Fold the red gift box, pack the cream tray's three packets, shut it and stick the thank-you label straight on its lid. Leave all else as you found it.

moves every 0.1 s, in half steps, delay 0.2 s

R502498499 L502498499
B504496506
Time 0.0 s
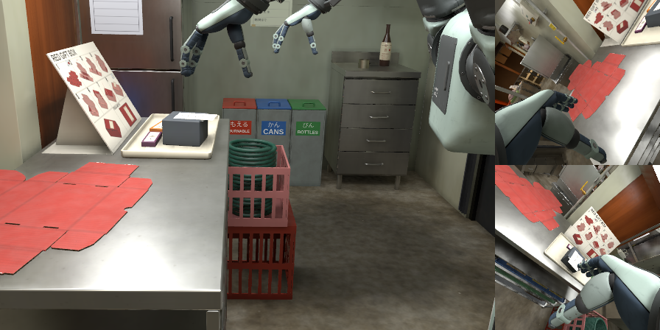C518 R531527571501600500402501520081t513490603i518589604m503590605r489590602e577453513 L488526454500600500598500481081t513510603i518411604m503411605r489410602e554455398

B513488520
B524477537
B533469550
L494504511 B537466555
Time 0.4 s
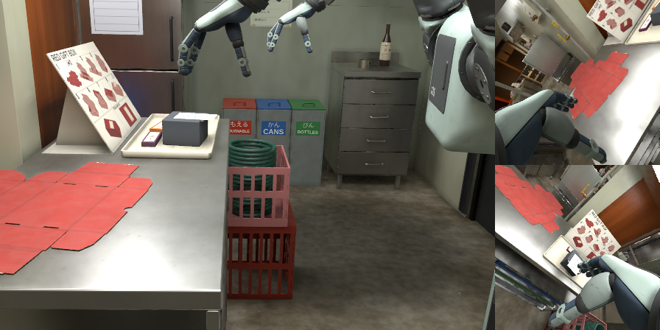C518 R525526570500600500401500516081t513490603i518589604m503590605r489590602e574453515 L487525451500600500599500485081t513510603i518411604m503411605r489410602e554455399

B535469552
B527476541
B515486523
hold
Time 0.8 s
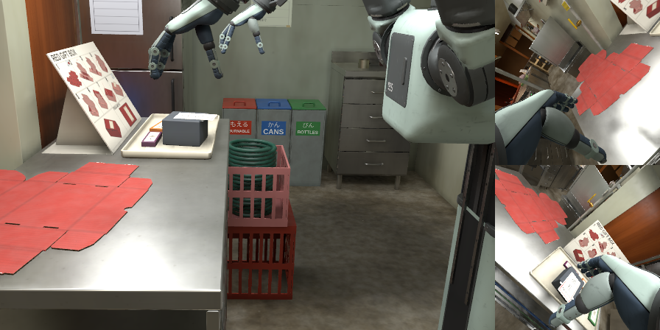C518 R491528573501600499400501499081t513490603i518589604m503590605r489590602e550453524 L474526449501600499600499501081t513510603i518411604m503411605r489410602e551455406

hold
hold
hold
hold
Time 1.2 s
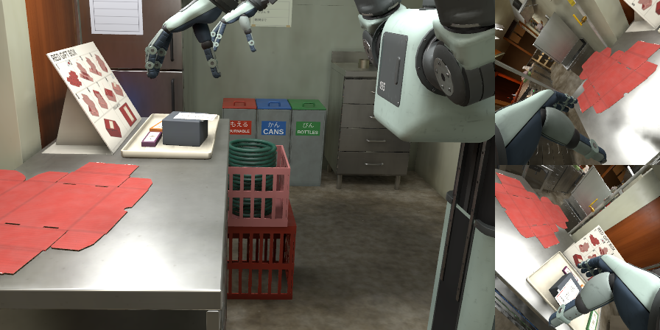C518 R492526570500600500400500498081t513490603i518589604m503590605r489590602e549452524 L476525446500600500600500503081t513510603i518411604m503411605r489410602e552455406

hold
hold
hold
hold
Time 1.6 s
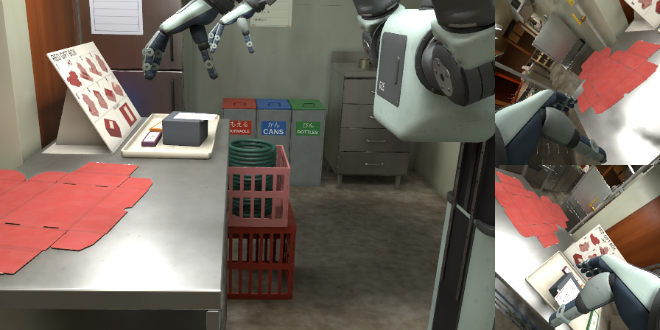C518 R490527571501600500400501498081t513490603i518589604m503590605r489590602e548453525 L474526447501600500600499503081t513510603i518411604m503411605r489410602e551455407

hold
R500506500 L500506500
R500518500e496518501 L500518500e496518501
R502530500e500534500 L502530500e499534502
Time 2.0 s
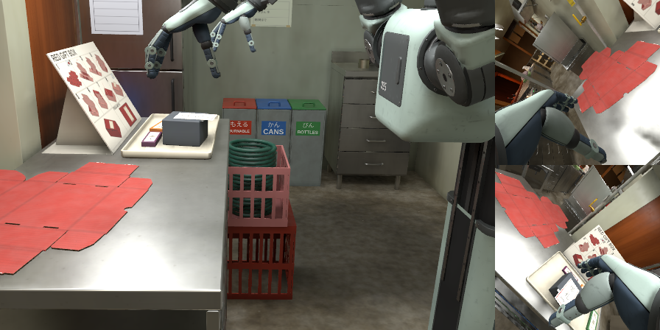C518 R491527571500600500400500498081t513490603i518589604m503590605r489590602e548453524 L475526447500600500600500503081t513510603i518411604m503411605r489410602e551455407

R502530500e500538500 L502532500e500538502
R502520500e500526500 L504520499e499526502
hold
hold
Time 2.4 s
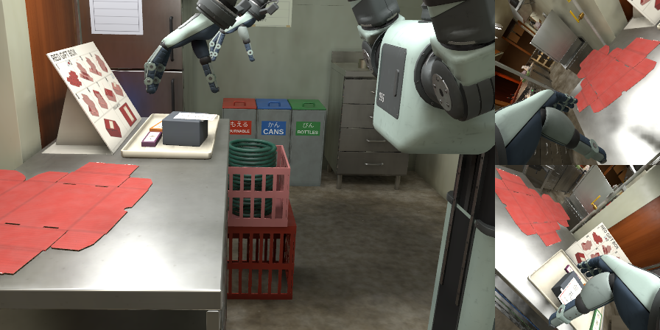C518 R491533571501600500400501498081t513490603i518589604m503590605r489590602e548458524 L475532447500600500600500503081t513510603i518411604m503411605r489410602e551461407

hold
hold
E501500
E514509
E538524
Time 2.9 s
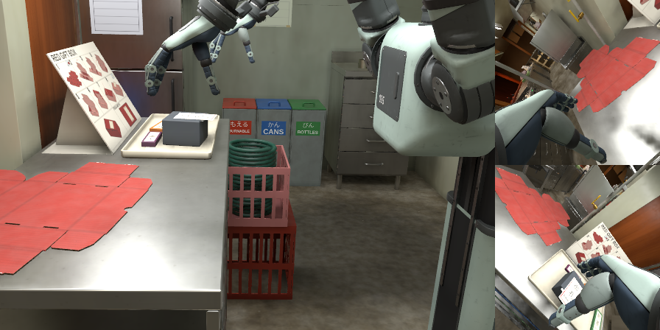C518 R491534571501600500400501498081t513490603i518589604m503590605r489590602e548459524 L475532447500600500600500503081t513510603i518411604m503411605r489410602e551462407

E562540
R504498499 E570544
E555535
hold
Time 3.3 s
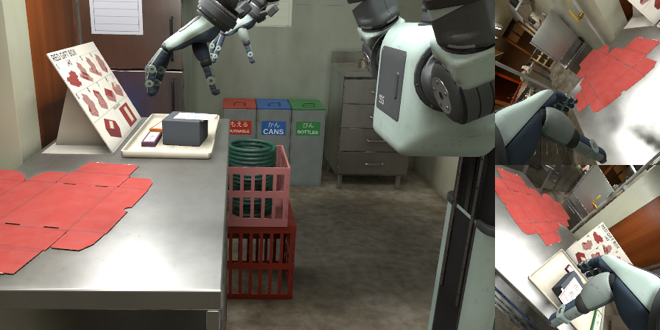C518 R491534571501600500400501498081t513490603i518589604m503590605r489590602e548459525 L475532447500600500600500503081t513510603i518411604m503411605r489410602e551462407

hold
hold
hold
hold
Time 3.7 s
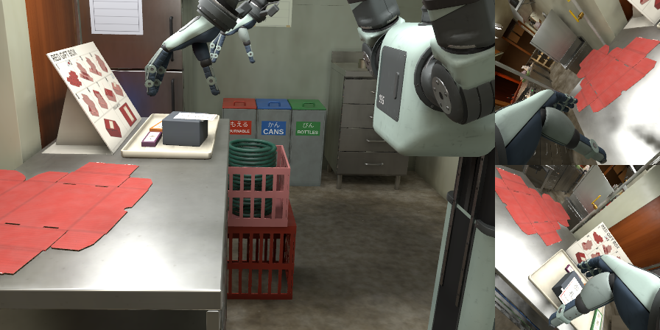C518 R491533571501600500400501498081t513490603i518589604m503590605r489590602e549459524 L475532447500600500600500503081t513510603i518411604m503411605r489410602e551462407

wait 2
Re511492509
Re530482522
Re542478531
Re545478536
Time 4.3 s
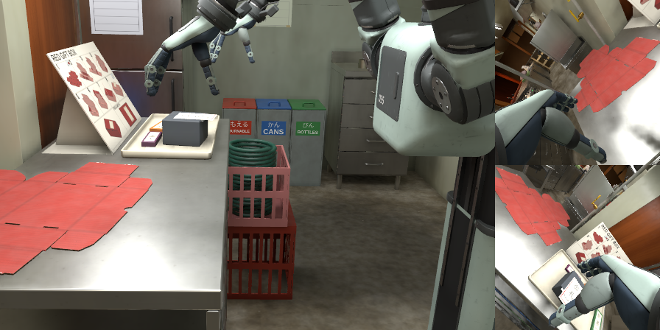C518 R491534571501600500400501498081t513490603i518589604m503590605r489590602e550459525 L475532447500600500600500503081t513510603i518411604m503411605r489410602e551462407

R502500500e543482540 L502498500
R485512481500502500500e507498507 L482516497500502498500
R460528449500504498500e463516465 L450544494500506496500
R442542427500506496500e448524450 L427566488500508496500
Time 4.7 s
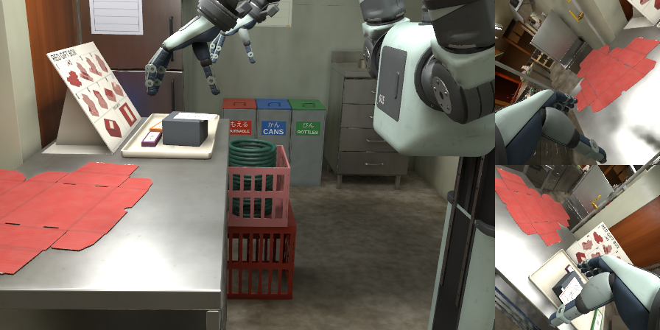C518 R491534571500600500400500498081t513490603i518589604m503590605r489590602e560454533 L474532447500600500600500502081t513510603i518411604m503411605r489410602e551462407

R436548421500506496500e455526456 L423570486500508496500
R440546421500506496500e459528459 L429566486500508496500
R446542425500506498500e462526469 L433562491500508496500
R448542426500506498500e467520489 L433562491500508498500
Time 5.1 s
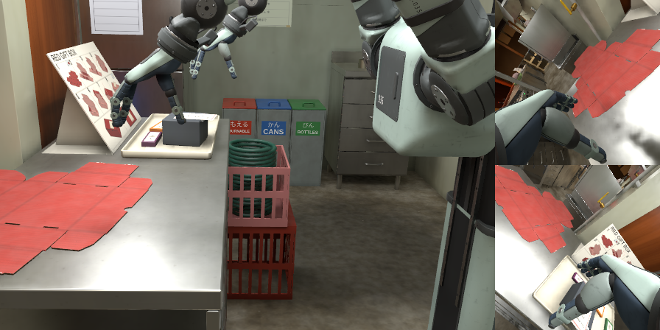C518 R478544555504600500400504502081t513490603i518589604m503590605r489590602e551458524 L459547445504600500600496497081t513510603i518411604m503411605r489410602e539470409

R444544425500506498500e465518505 L431566490500508498500
R440546427500506498500e459522513 L430568492500508496500
R440546427500506498500e453532506 L431570490498508496500
R442544425500506498500e450540498 L441572491500508498500
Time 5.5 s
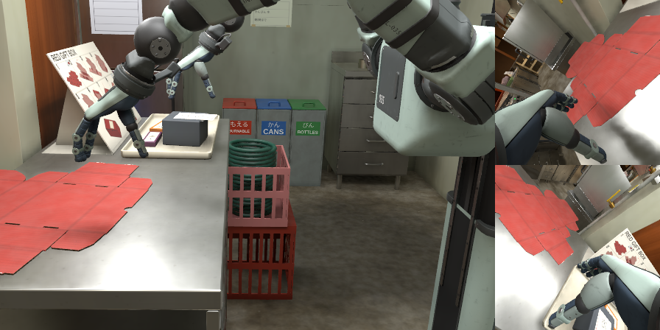C518 R464555537506600500400506507081t513490603i518589604m503590605r489590602e542464522 L442563442508600499599492490081t513510603i518411604m503411605r489410602e523485415

R444544425500504498500e446546498 L458576495500506498500
R446544425500504498500e443554489 L476578496
R444546425498506498500e443562479 L490580497
R449554434500506498500e443570483 L498558500
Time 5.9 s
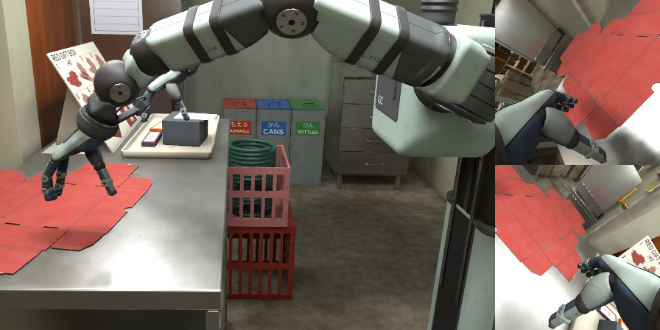C518 R452564522508600499401508511081t513490603i518589604m503590605r489590602e534470521 L432578441511599498598489485081t513510603i518411604m503411605r489410602e516498419

R458566446500504498500e447576486 L502524500
R475576466e455574486
R489584483e462568497
R498562494500500502500e471550508
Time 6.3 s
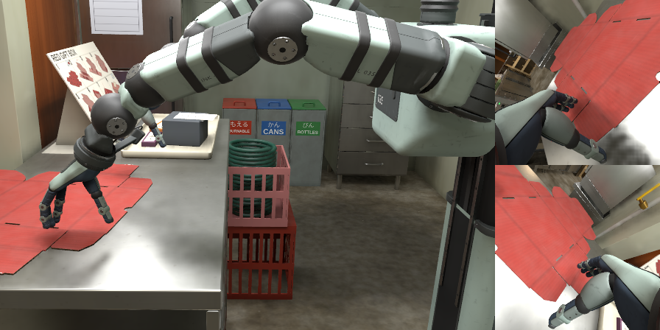C518 R442577509511599499402511514081t513490603i518589604m503590605r489590602e523484518 L430588440510599498598489486081t513510603i518411604m503411605r489410602e513507421

R500528500e485526509
hold
hold
L504500500
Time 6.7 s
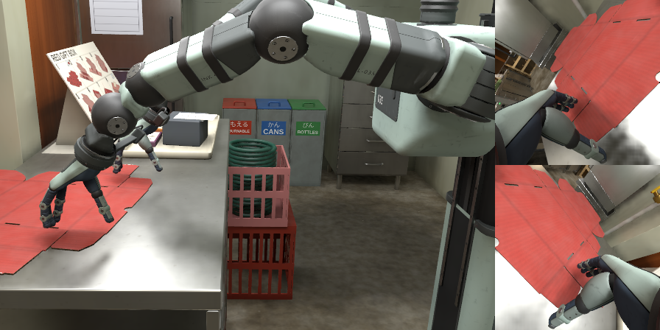C518 R441588507510599498402511515081t513490603i518589604m503590605r489590602e517493518 L431587440510599498598490486081t513510603i518411604m503411605r489410602e513506420

hold
R504498502
L504498502
R504496502
hold
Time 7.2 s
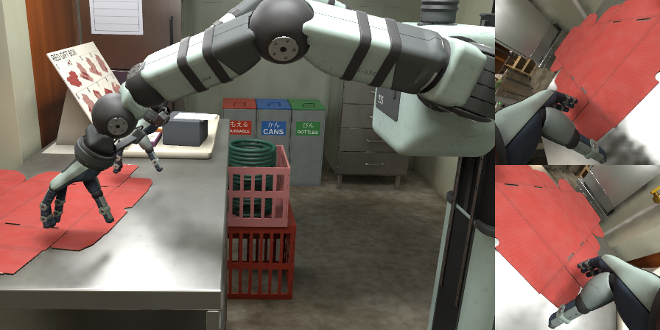C518 R441588507510599499402510515081t513490603i518589604m503590605r489590602e517493518 L431588440510599498598490486081t513510603i518411604m503411605r489410602e513507421

hold
R502500502 L504500500
R502516502 L504516500
R504530502 L502532502
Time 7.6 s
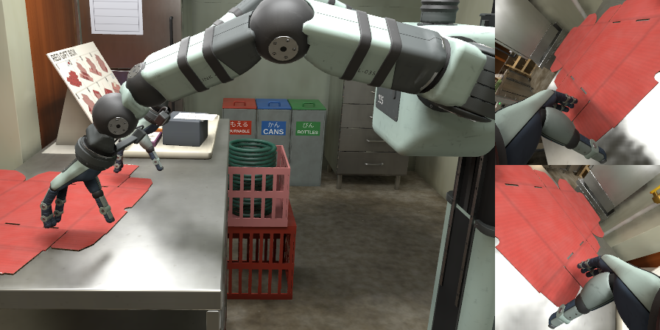C518 R441587507510599499402510515081t513490603i518589604m503590605r489590602e517493518 L431588441510599498598490486081t513510603i518411604m503411605r489410602e513506421

R504532500 L502532502
R502524500 L502522500
L504512500
hold
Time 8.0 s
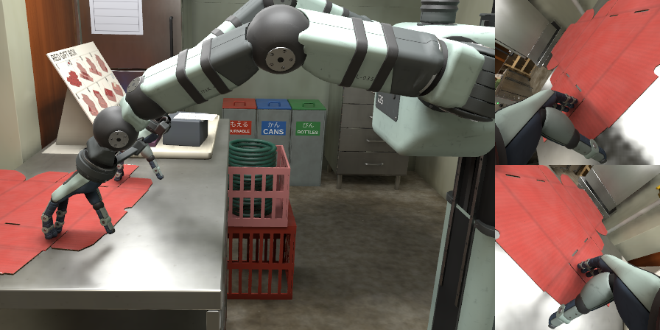C518 R441593508510599498402511515081t513490603i518589604m503590605r489590602e516496518 L430593441510599498598490486081t513510603i518411604m503411605r489410602e512510421

hold
R500504502 Lm500499501
R504504500 L506508498
R512506499 L516508497
R522506498 L526508496
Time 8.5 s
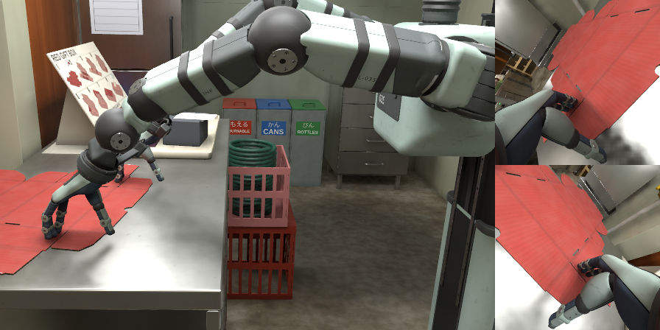C518 R441594508509600499402509515081t513490603i518589604m504590605r489590602e516497518 L430593441508600498599491486081t513510603i518411604m503411605r489410602e512511421

R534506497m500497501 L534508497
R543506495e506486504 L543506495
R555506492m500493502e507480511 L557506493m500508502
R567504489m500493502e512474505 L567504489m500508502
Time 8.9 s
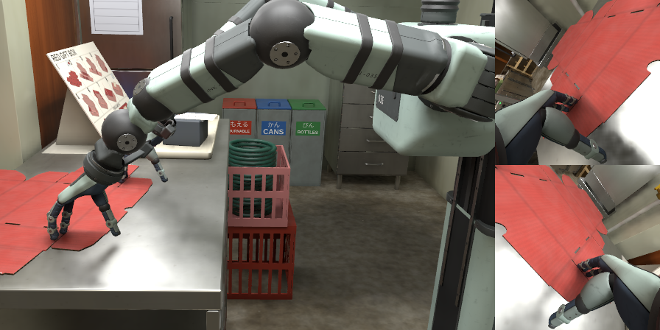C518 R444594507509600499401509515081t513490603i518589604m504595604r489590602e517495517 L434594440508600499599492486081t513510603i518411604m503403604r489410602e513507418

R583504487e513470507 L581504486m500508502
R593504485m500494502e515470509 L593504485m500508502
R597506486m500494502e518472501 L599504486
R599506486m499493502e514476503 L601504486m500507501
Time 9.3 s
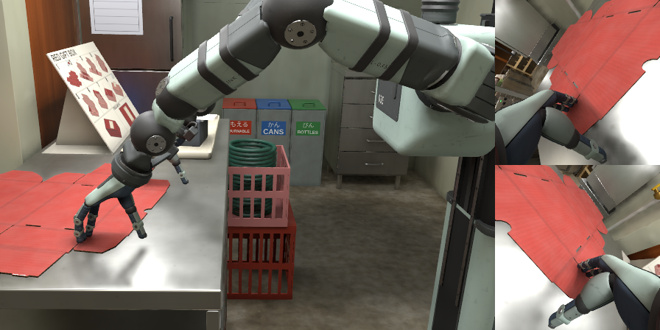C518 R458594505508600499401509515081t513490603i518589604m504592605r489590602e520488518 L447594438508600499599491486081t513510603i518411604m503408605r489410602e517500410

R599506486e509482507 L600506484m500506501
R595506486e512486497 L596506484
R579508488e511490489 L579504488m500502501
R561504493e504494500 L561502491
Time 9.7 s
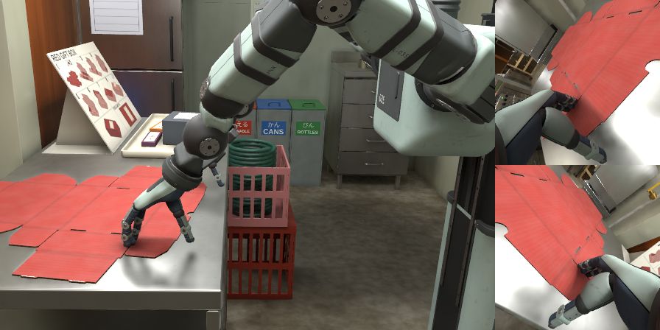C518 R478594502508600499401508514081t513489603i518589604m503588606r489590602e524482519 L468594435508600499599492486081t513510603i518411604m503413606r489410602e524492400

R536488497m501495501e502490522 L535486495
R514468499m501495500e510480529 L514468499m500502500
R504456500m501499500 L504454502m500499500
R498456506m500504499 L496454500m500497499
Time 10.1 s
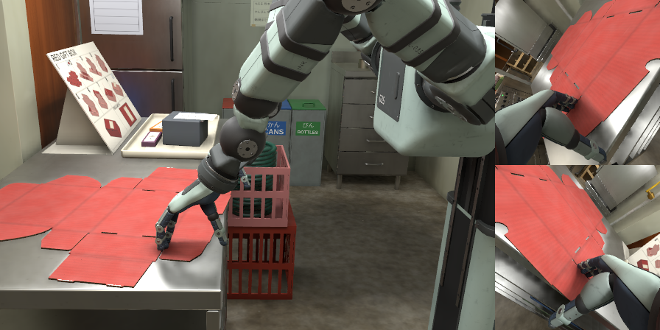C518 R490592500510600499401510514081t513490603i518589604m503586606r489590602e527477520 L480592433510600499598490486081t513511603i518411604m503414606r489410602e531488394

R468470528 L461468487m500496499
R432484553e489502543 L420484476
R413494565 L398494470
R409496565 L394496469
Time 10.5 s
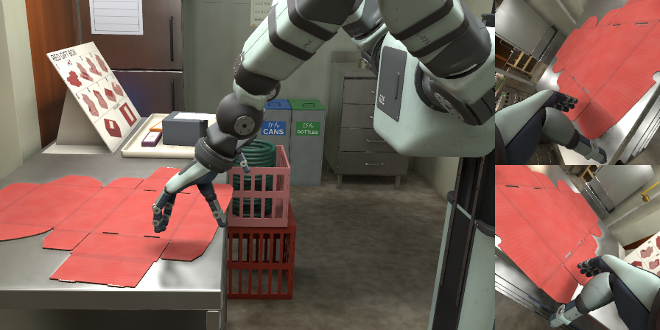C518 R487585502510600499402510514081t513489603i518589604m503588606r489590602e530473525 L477584432510599499598490486081t513511603i518411604m503412606r489410602e533485394

R413496563 L398496470
R417500558 L404500476
R421514540 L413514489
R426526522 L423526504
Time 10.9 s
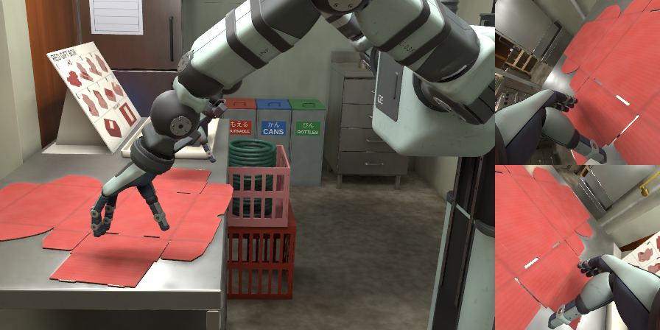C518 R465584518511599499402511514081t513489603i518589604m503589605r489590602e524479537 L451584424511599499598489486081t513511603i518411604m503410605r489410602e524493401

R453520510 L453520506
hold
hold
hold
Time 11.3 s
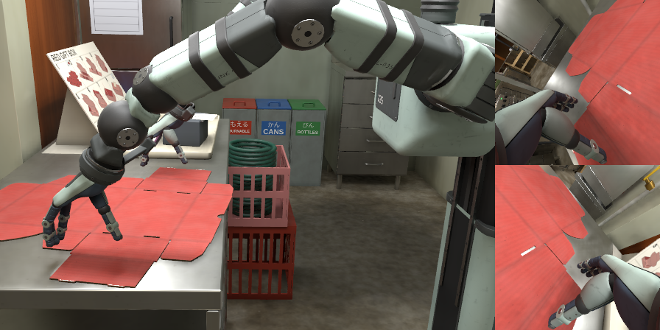C518 R452588522511599499402511514081t513489603i518589604m503589605r489590602e519486537 L437588424511599498598489485081t513511603i518411604m503410605r489410602e518501407

hold
hold
R498504500 L498502500
L498500500
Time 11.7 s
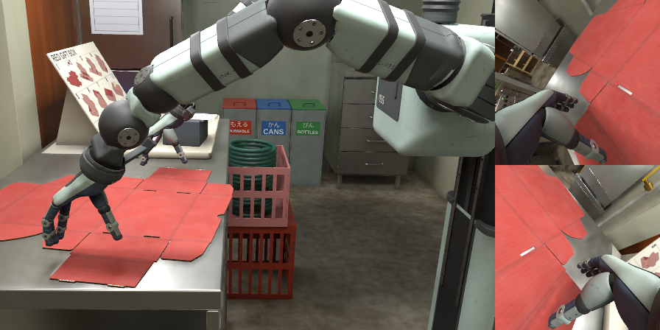C518 R453588522510599499402510515081t513489603i518589604m503589605r489590602e519486537 L438587424510599499598490486081t513511603i518411604m503410605r489410602e518501407

R502500500
hold
hold
L502498500
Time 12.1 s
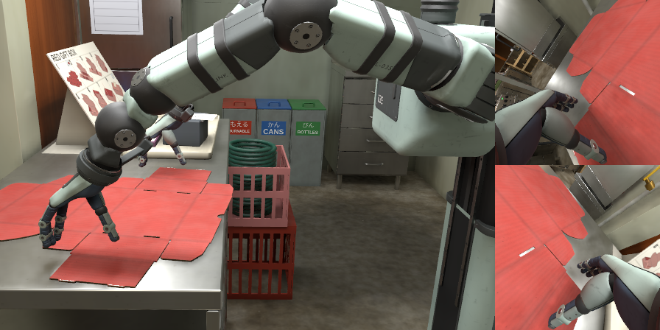C518 R452588522510599499402510515081t513489603i518589604m503589605r489590602e519486537 L437588424510599498598490486081t513511603i518411604m503410605r489410602e517502407

R502508500 L504508500
R502526498 L506526498
R500534498 L506534496
R500530498500498500500 L504528498
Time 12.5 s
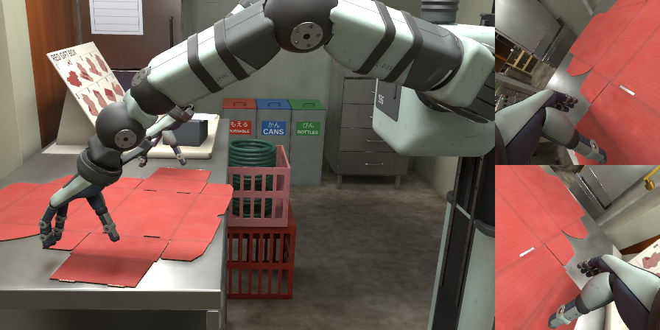C518 R452589522510599499402510515081t513489603i518589604m503589605r489590602e518487537 L437588424510599498598490486081t513511603i518411604m503410605r489410602e517502407

R502518500 L504518500
Rm500502500 L504508500
hold
hold
